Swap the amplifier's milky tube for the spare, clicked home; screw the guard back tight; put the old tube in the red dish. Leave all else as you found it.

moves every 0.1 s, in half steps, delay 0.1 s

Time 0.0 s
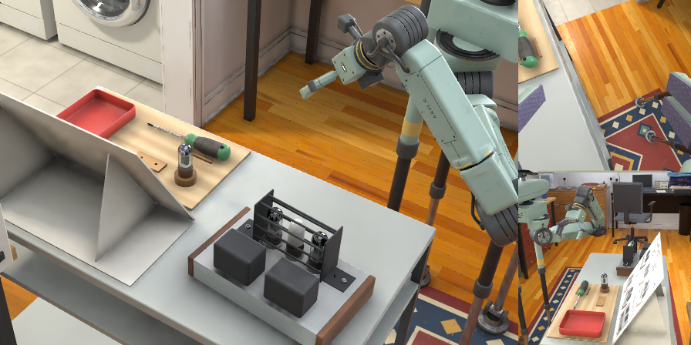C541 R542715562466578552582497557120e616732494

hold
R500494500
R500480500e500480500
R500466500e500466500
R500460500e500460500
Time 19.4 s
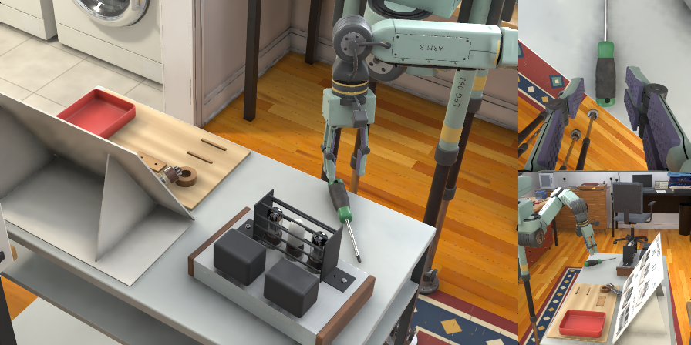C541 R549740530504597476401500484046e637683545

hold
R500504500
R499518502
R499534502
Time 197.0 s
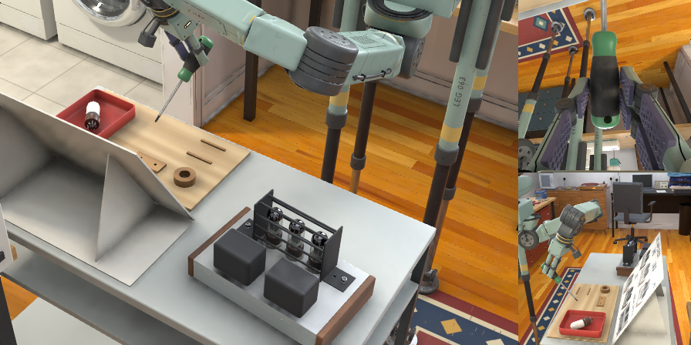C541 R470720597528583549415498552033e534685530

R446472462547410485500
R459478446549410492500
R478488436548412502500
R495496435545418509500
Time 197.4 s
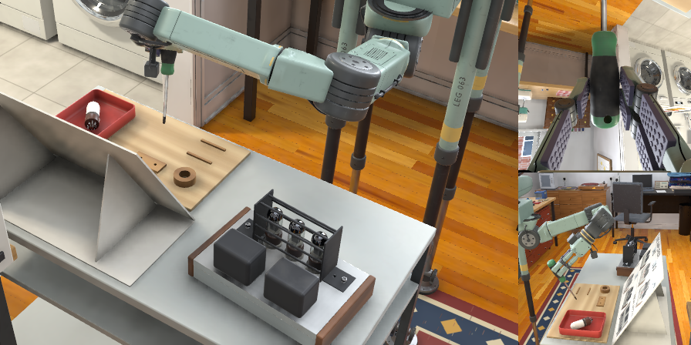C541 R461716588495561579400498495033e555695518

R509502437541424514500
R518508442535432514500
R517516459525452511500
R511524475515470507500
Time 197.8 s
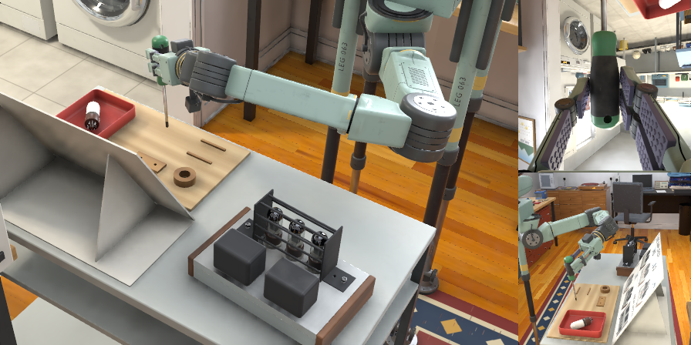C541 R462717576448536578416499445033e585706513

R506526490506486502500
R503522497498496499500
R500516500488500490500
R500514500476500479500
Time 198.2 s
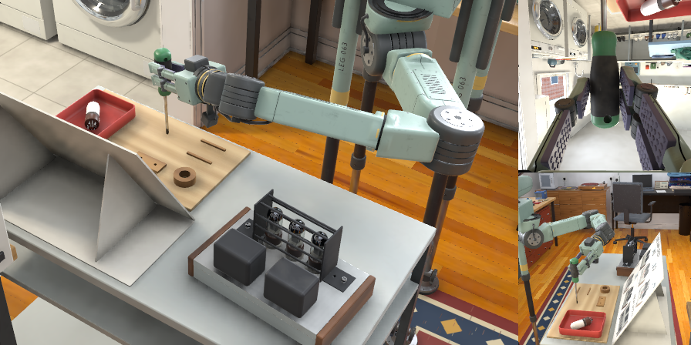C541 R463720574441533574422500437033e588706514

R500514500467500474500
R500514500464502474500
R500514500464502474500e468416525
R500514500465500473500e463440521
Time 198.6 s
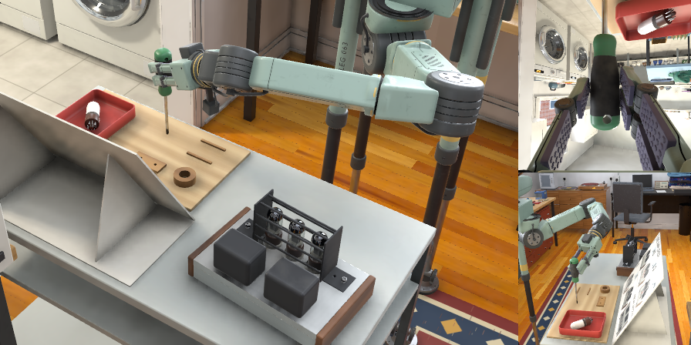C541 R463719574448555566422500438033e583686518

R498514499467500474500e459452520
R497512500464500474500e455458519
R499512502464500474500e448464518
R497512500464500474500e443470517
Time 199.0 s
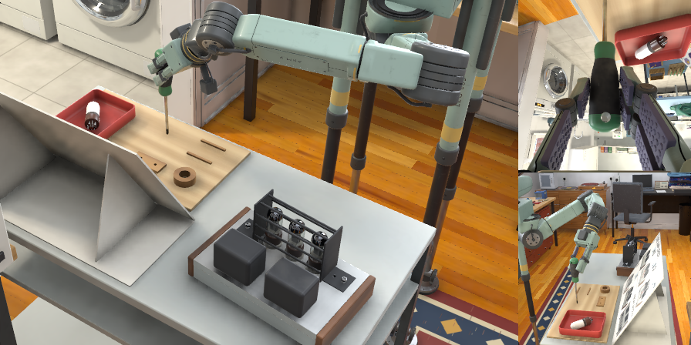C541 R463719574460576551422501438032e574678522

R498510499465500473500e440476517
R498510499467500474500e438482518
R498510499464500474500e433486519
R500510497464500474500e429492521
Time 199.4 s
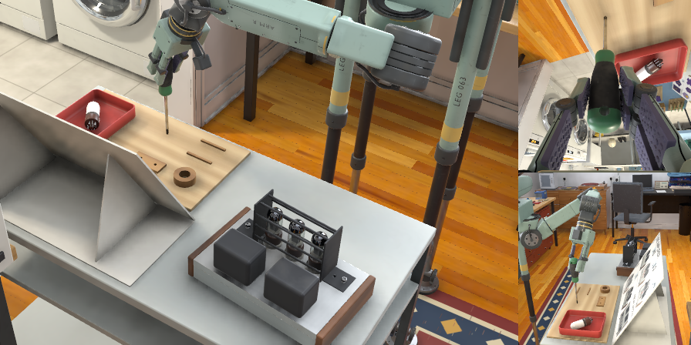C541 R463718575475591533422501438032e560675525

R498510499464500474500e427498521
R498510499467500474500e424502524
R498512499467500474500e427502527
R498512499471500478500e437502528
